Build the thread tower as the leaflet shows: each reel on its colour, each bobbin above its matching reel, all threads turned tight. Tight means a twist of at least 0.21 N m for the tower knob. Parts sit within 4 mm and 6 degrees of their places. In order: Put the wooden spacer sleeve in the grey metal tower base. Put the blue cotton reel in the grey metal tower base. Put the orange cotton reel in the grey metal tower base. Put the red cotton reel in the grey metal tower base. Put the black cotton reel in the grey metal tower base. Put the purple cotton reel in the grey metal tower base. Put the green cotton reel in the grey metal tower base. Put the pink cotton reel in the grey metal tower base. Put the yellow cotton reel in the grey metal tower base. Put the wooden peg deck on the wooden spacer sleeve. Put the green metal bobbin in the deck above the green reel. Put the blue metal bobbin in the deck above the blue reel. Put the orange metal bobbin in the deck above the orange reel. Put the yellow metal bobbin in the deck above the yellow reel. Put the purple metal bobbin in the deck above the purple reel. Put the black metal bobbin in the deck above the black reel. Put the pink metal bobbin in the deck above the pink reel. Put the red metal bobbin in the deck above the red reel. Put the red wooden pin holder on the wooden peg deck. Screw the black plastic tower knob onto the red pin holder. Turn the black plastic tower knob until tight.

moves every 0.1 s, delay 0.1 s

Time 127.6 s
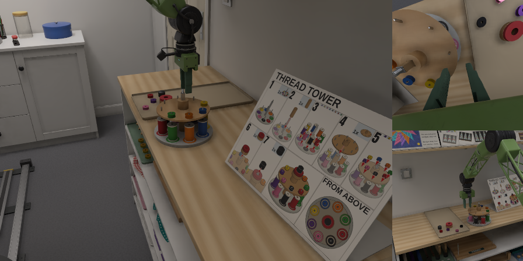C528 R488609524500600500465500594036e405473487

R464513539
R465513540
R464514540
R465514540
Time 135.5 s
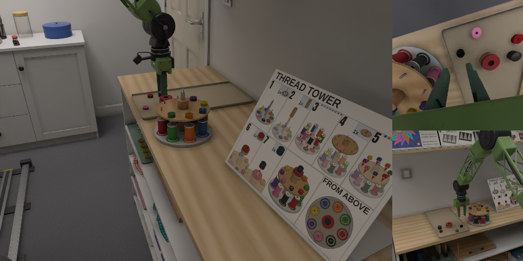C528 R467619533500600500465500594036e400472495

R495525503
R499515500
R500508500
R500503500
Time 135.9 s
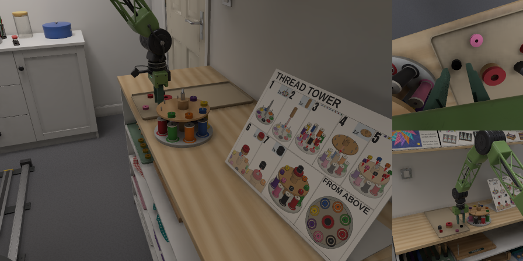C528 R466628535500600500465500594036e403476497

hold
hold
R501504499
R501508498
R501513499
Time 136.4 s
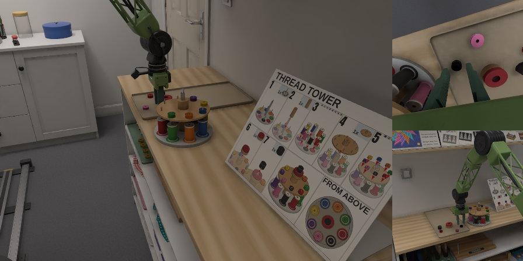C528 R466630534500600500465500594036e404477497

R501514500
R500512500
R500507499
R500503500
